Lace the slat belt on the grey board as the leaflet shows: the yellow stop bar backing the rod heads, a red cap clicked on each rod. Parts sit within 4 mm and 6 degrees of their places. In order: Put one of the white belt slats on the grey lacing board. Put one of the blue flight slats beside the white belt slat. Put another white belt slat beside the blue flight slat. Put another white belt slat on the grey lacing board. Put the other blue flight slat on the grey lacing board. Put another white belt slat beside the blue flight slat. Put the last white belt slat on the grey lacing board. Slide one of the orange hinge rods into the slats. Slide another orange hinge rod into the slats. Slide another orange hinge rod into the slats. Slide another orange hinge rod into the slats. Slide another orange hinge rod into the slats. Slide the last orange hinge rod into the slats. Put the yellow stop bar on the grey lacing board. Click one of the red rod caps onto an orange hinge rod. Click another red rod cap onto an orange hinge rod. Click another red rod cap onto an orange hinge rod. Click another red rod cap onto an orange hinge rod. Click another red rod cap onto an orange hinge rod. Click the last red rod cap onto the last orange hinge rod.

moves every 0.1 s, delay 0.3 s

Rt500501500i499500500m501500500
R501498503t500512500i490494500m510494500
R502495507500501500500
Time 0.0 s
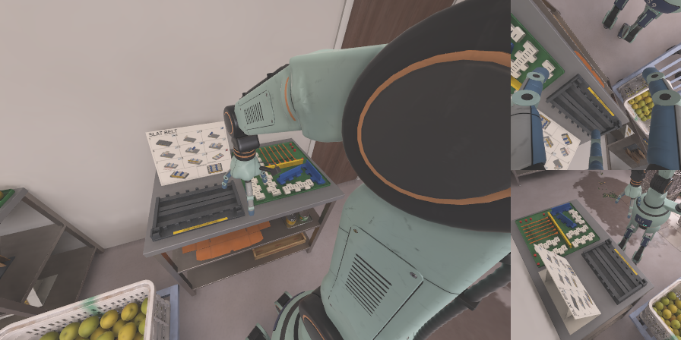C541 R492604346500600500425500434142t500418647i571541647m429541647e529508276 E459541

R504496515500502500500t500510499i491495499m509495499
R507498524500504500500t500507499i491495499m509495499
R509500533500505500500t500506500i490495500m510495500
R511501538500505500500t500505500i490494500m510494500
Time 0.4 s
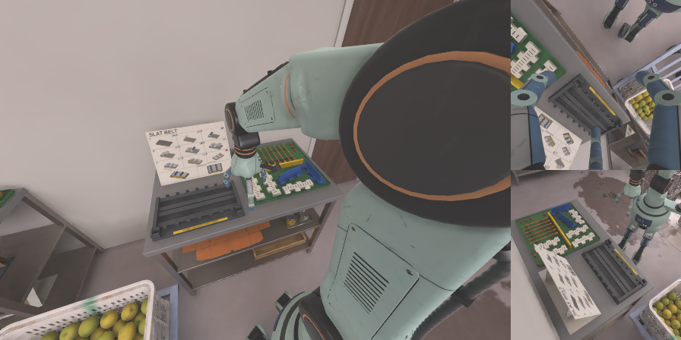C541 R493603350500600500424500435123t500430647i560535647m440535647e529508278 E459541

R512501540500506500500t500506500i489494500m511494500
R512500540501506500500t500507500i490494500m510494500
R511501539501506500500t500508500i490494500m510494500
R511502540501506500500t500508500i490494500m510494500
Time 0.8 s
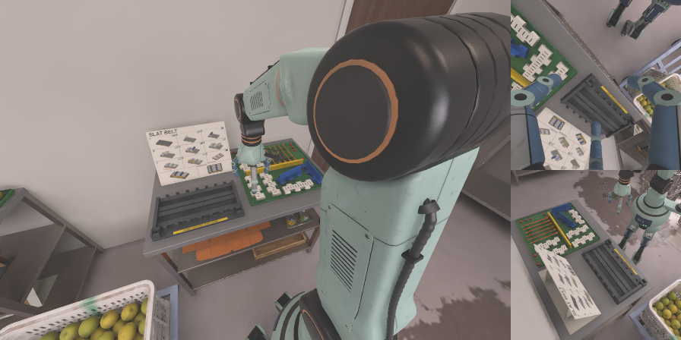C541 R498603365500600499419499442100t500438646i548528647m452528647e525511289 E459541

R511504541501506500500t500509500i491494500m509494500
R512506540501506500500t500509500i496497500m504497500
R512509540501506500500t500511500i496498500m504498500
R511511538501505500500i499500500m501500500
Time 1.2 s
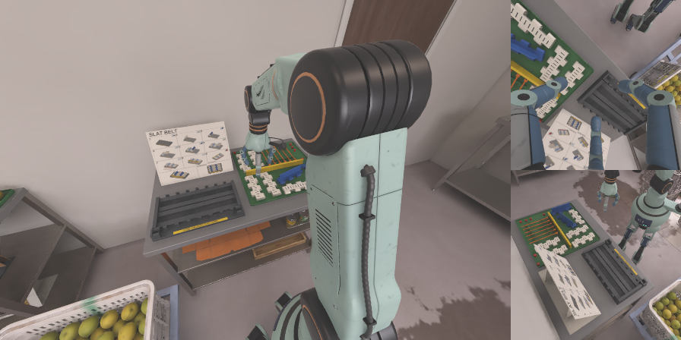C541 R503604383500600499414499449075t500448646i537521647m463521647e523516303 E459541

R511514537500506499500t500509499i486492497m514492497
R510518536501506500500t500505500i499499500m501499500
R509522534501505500500t500511498i487493496m513493496
R509525532501504500500t500500501i505503501m495503501
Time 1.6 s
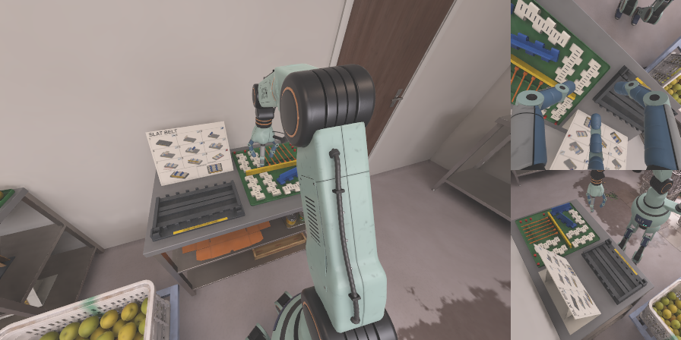C541 R508608400500600499410500457060t500459646i532518646m468518646e522524318 E459541

R508528529501504500500
R507531525501504500500
R506534521501503500500
R505537518501503500500
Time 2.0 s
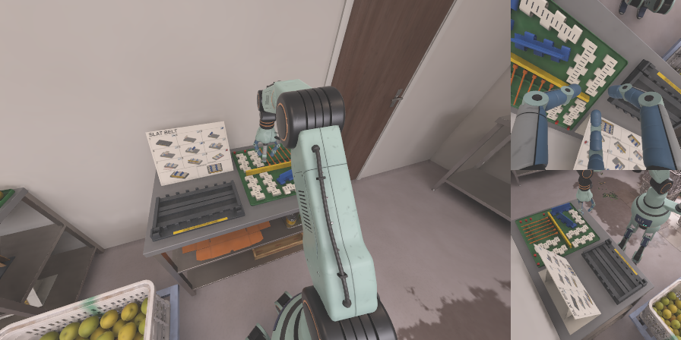C541 R512619414500600499407500463053t500464647i529517646m471517646e523535331 E459541

R504539515
R503540512500502500500
R502540508
R502541505501501500500
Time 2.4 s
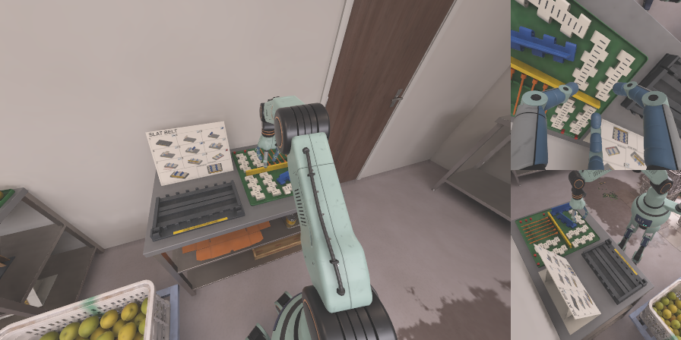C541 R514635422500600500406500467059t500462647i532519646m468519646e523546340 E459541

R501538503
R500535501
R500528500
R500520500
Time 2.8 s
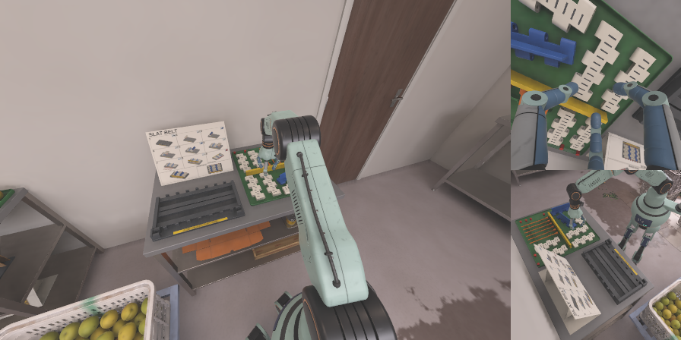C541 R515652425500600500405500469059t500462647i532519646m468519646e523555346 E459541

R500512500
R500505500
R500502500
hold
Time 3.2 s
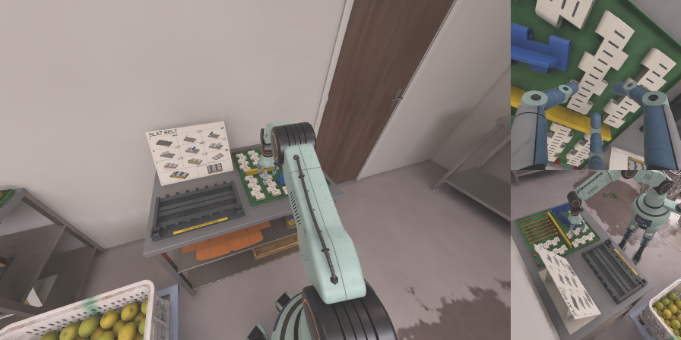C541 R515662425500600500405500469059t500462647i532519646m468519646e523560348 E459541

R500500500
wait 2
R503505499
R506513499500501500500
R506518499
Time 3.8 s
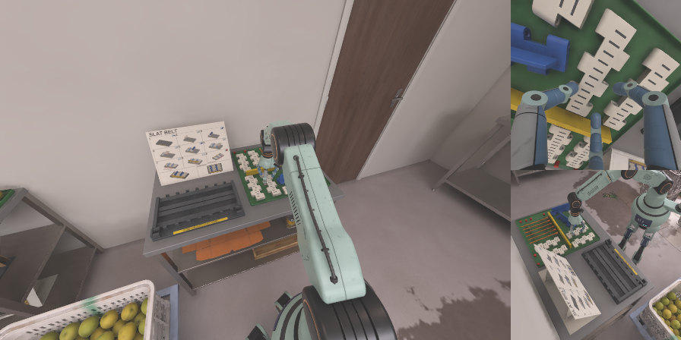C541 R515662425500600500405500469059t500462647i532519646m468519646e523560349 E459541

R504519499
R502513500
hold
R500501500
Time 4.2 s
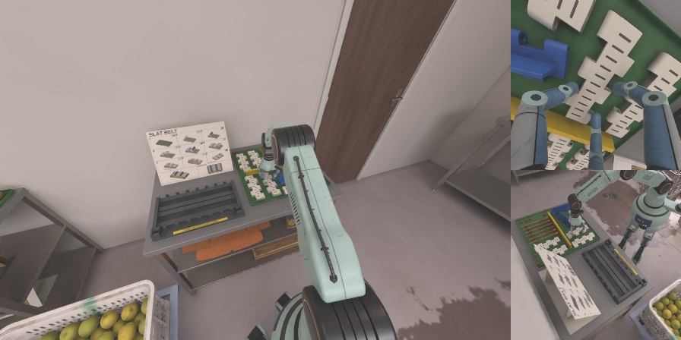C541 R517668425500600500405500470059t500462647i532519646m468519646e523563350 E459541

hold
Rt500502499i499500500m501500500
Rt500513499i490494500m510494500
hold
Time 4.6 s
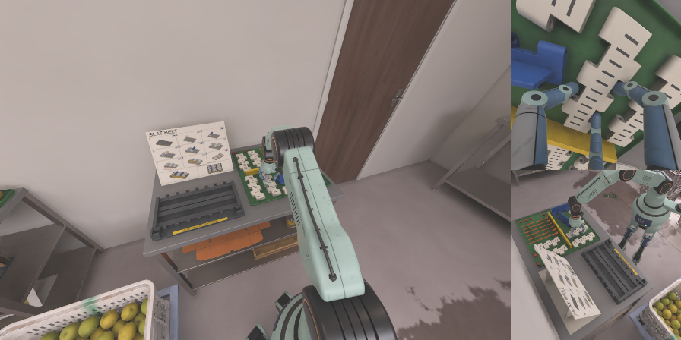C541 R517670425500600500405500470059t500462647i532519646m468519646e523564350 E459541

Rt500511500i490494500m510494500
Rt500502499i497498498m503497498
Rt500508496i491493495m510493495
Rt500515493i484489491m516488491
hold
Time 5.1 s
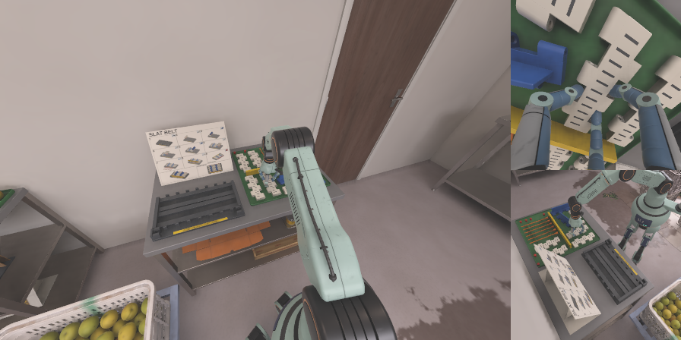C541 R517670425500600500405500470042t500471647i524515647m476515647e523563350 E459541

Rt500518493i486488493m514488493
Ri487488494m513488494
Rt500518493i488488494
Ri488487494m512487494
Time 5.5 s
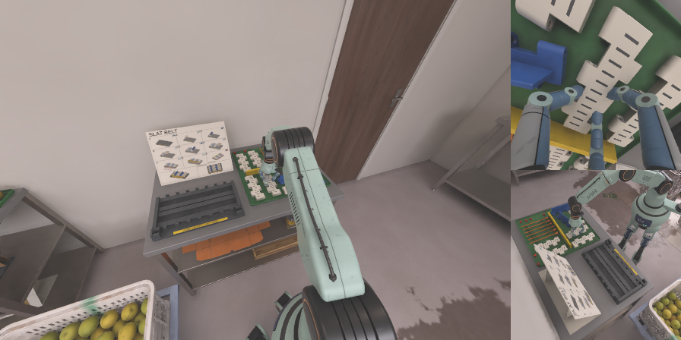C541 R517670424500600500405500470036t500471646i520514644m479514645e523564350 E459541

R499492500
R498480499500501500500
R488471494500509500500
R473469488499520500500i489486493m511486493
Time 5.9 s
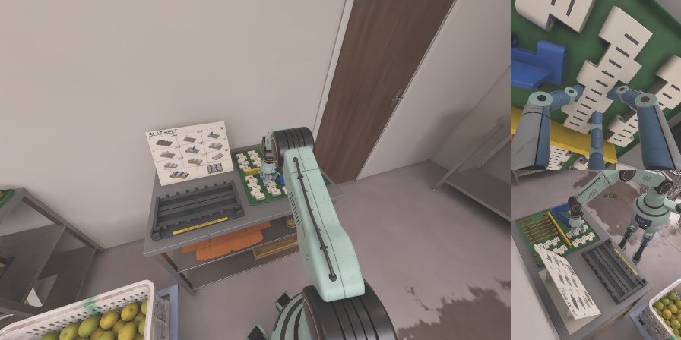C541 R517669424500600500405500470036t500471646i521514645m479514645e523563350 E459541

R459477482499530500500
R449489477499537500500
R445497475499540501500
R444499475499542501500
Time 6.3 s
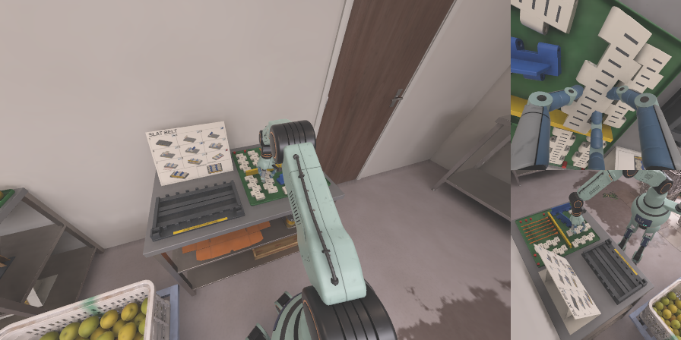C541 R509659421500600500401500490036t500471646i521513645m479513645e518554345 E459541

R444499475499542500500i490486493m510486493
R445500475499541500500
R445500475499542501500
R445500475499542501500i491486494m509486494
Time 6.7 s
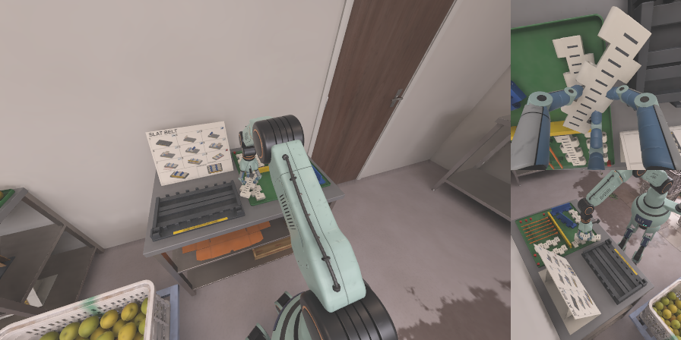C541 R485657410499600500413500549036t500470646i521513645m479513645e507551339 E459541

R445499475499541501500
R444500475499542500500
R444500475499542500500
R445500475499541501500i492486495m508486495
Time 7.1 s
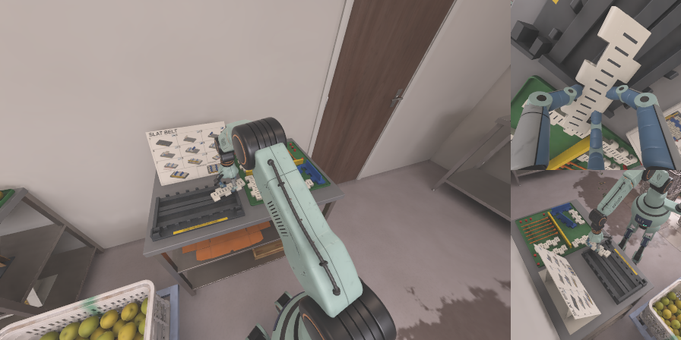C541 R458657398499600500465500593036t500470646i521512645m479512645e496552333 E459541

R445499475499541501500
R445500475499541501500
R444500475498542501500
R445500475498541500500i493486494m507485494
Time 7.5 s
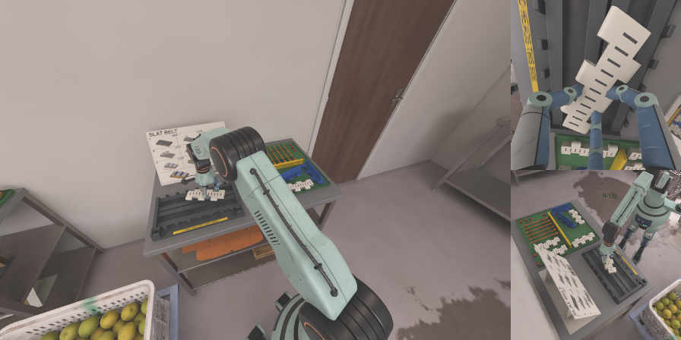C541 R434657387499600499526501597036t500470646i521512645m479512645e485557328 E459541

R446500475499541500500
R448500476499540500500
R458503481499532501500
R474508488500520501500
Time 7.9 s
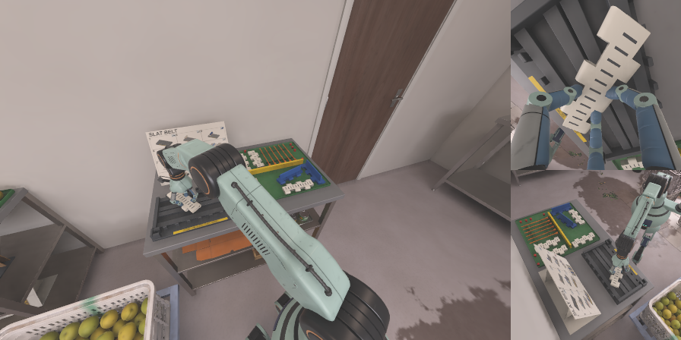C541 R409657376498600498578502563037t500469647i521512645m479512645e473567323 E459541

R486508493500511500500
R494505498
R498502500500501501500
hold
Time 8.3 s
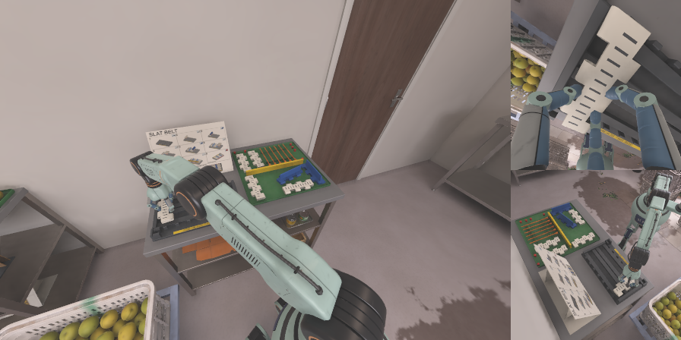C541 R397659371498600499594503534037t500469647i521512645m479511645e466579321 E459541

hold
hold
R500503502
R501507504
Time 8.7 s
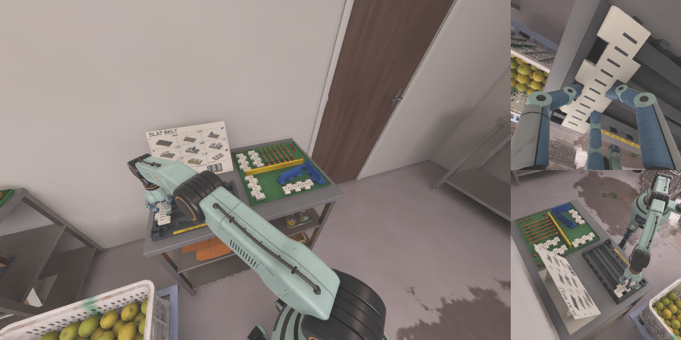C541 R396660370497600499595503532037t500469647i521512645m479511645e466580321 E459541

R501509503501500500500
R500508501
R500507500
R500506500t500521492i494486495m507486495
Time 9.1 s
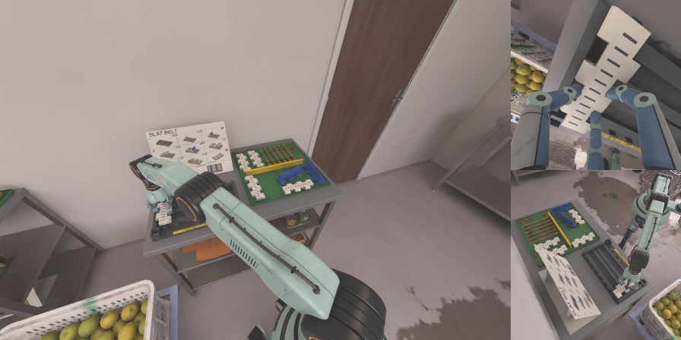C541 R396663371497600499595503532037t500469647i521512645m479511645e466581321 E459541

hold
R500501500
hold
hold
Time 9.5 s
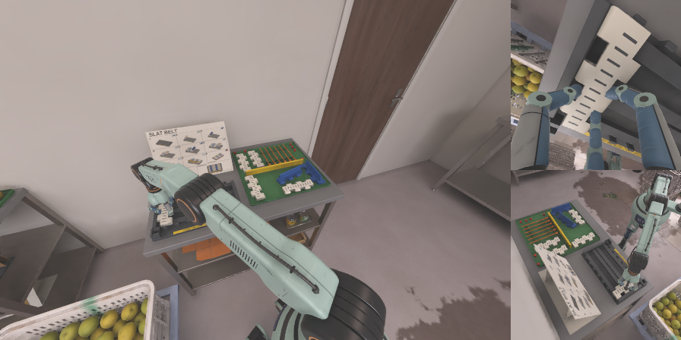C541 R396665371497600499595503532037t500469647i521512645m479512645e465583321 E459541

Rt500516494i495490496m505490496
Rt500506498i498496499m502496499
Rt500499500i501500500m499500500
Rt500497500i503501500m497502500
Rt500497500i504502500m496502500
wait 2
Rt500501500i503502501m497502501
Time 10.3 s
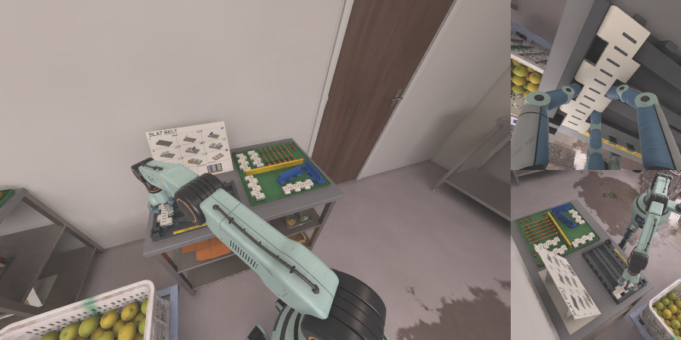C541 R396665371497600499595503532043t500465647i523513645m477513645e465583321 E459541

R500499500
R500494500i503502501
R500488500m498501500
R500485500
R500486500i501501500m499501500
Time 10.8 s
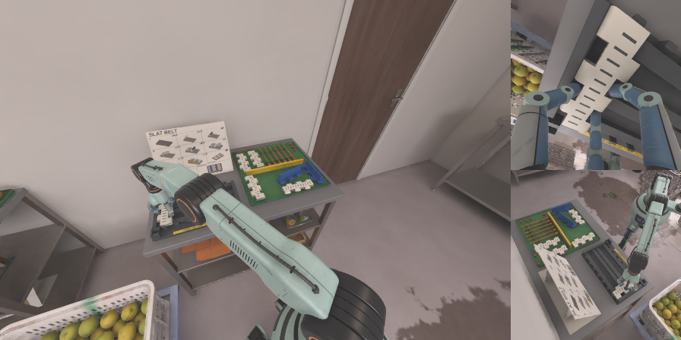C541 R396664371497600499595503532048t500466647i527516646m473515646e465582321 E459541

R500491500i501501500m499501500
hold
Ri501500500
Ri501500500
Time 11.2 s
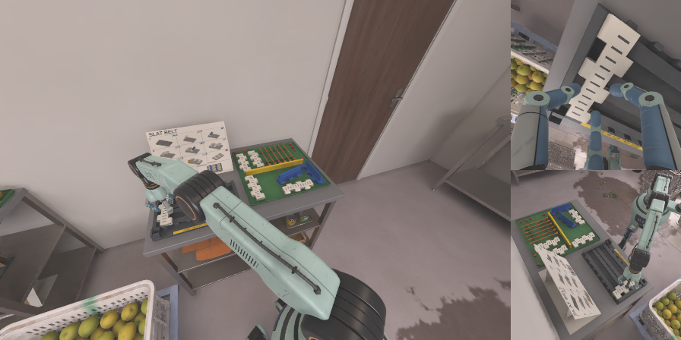C541 R396658372497600500595503532051t500466647i528517646m471516646e466579321 E459541

R501498500
R502488499
R503475498
R504459497
R506448495
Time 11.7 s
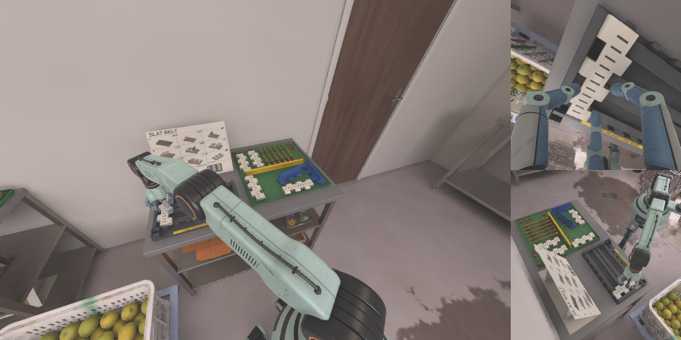C541 R397655371497600500595503532052t500466647i529517646m471517646e466577321 E459541

R507444495
R506446495
R505456496
R504468497
